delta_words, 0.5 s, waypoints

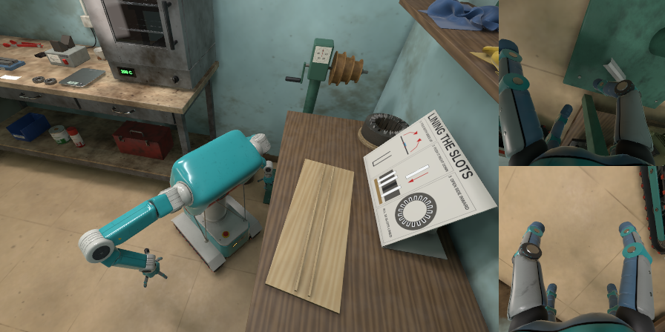R -468 1323 509, -16 97 20, 93 22 -31, 126, tips 0 -73 123, 72 0 123, 0 72 123, -72 0 123. L 198 1461 1228, 10 99 -6, 58 -1 82, 48, tips 0 31 123, 96 0 108, 0 -30 123, -95 0 110. Base. Camera 1605, 2 71 71, 100 -3 0

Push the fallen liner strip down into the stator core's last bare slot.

R right 1 down 7 near 1 tipaway 0t500500500i500500500m500500500r500500500 L right 79 down 33 away 20 tipnear 1 open 1i500500500m500500501r498500498 B500500500
